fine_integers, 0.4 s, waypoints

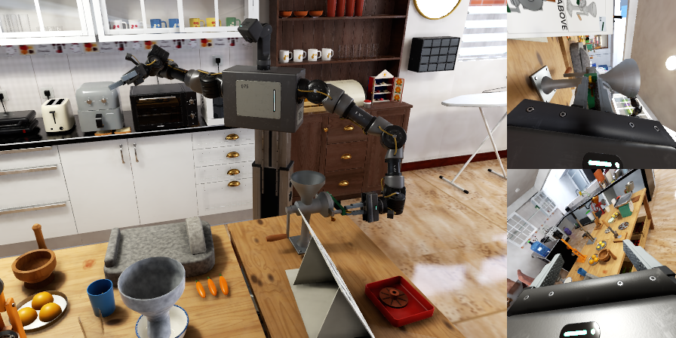R 407 -540 614, 95 -24 -21, -31 -86 -41, 110. L 423 465 180, 56 -83 0, -27 -18 95, 13. Base. Camera 1742 550 926, -86 -31 -41, -33 94 -1
40696,-54037,61357,-22204,7937,-18974,11000,42329,46528,18024,16010,2208,7231,1304,0,0,0

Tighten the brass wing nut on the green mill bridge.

40703,-54047,61362,-22204,7939,-18974,11000,42379,46496,17934,16799,-2526,11554,86,0,0,-7
